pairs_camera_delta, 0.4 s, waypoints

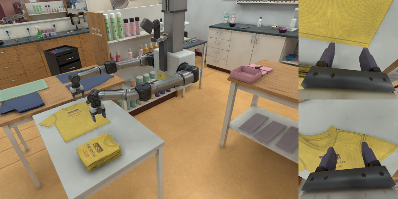R -592 -16 1589, 5 86 50, 78 -35 52, 63. L -353 127 1324, 5 86 51, 78 -35 52, 63. Base. Camera 831, -5 -86 -51

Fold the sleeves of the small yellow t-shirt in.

R: position x=+3 y=+32 z=+20 | L: position x=+1 y=+32 z=+21 | base forward=+0 left=+0 turn_left=+0.0
